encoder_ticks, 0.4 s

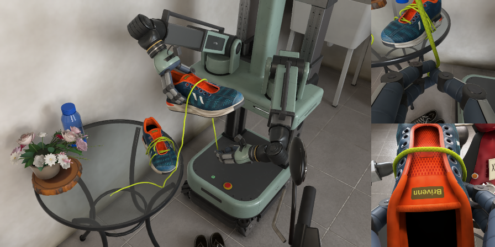R joints -10 118 257 51 -103 24, 627 119 1128, -5 76 -65, 100 8 1, 74, tips 0 -49 145, 12 43 147, -12 41 147. L joints 26 80 29 58 -101 -18, 475 153 776, 12 -87 -48, -99 -13 0, 0, tips 0 3 145, 12 -5 147, -12 -2 147. Torso joints 460. Camera 1319 698 1758, -58 -50 -64, -65 76 1
1934,3391,257,2625,871,2326,74,0,-49,145,12,43,147,-12,41,147,2347,2960,29,2710,896,1843,0,0,3,145,12,-5,147,-12,-2,147,460

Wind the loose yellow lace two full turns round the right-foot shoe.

1912,3427,236,2586,824,2340,59,0,-22,142,12,19,143,-12,20,143,2370,2862,87,2701,959,1769,0,0,-19,132,12,14,137,-12,17,137,461
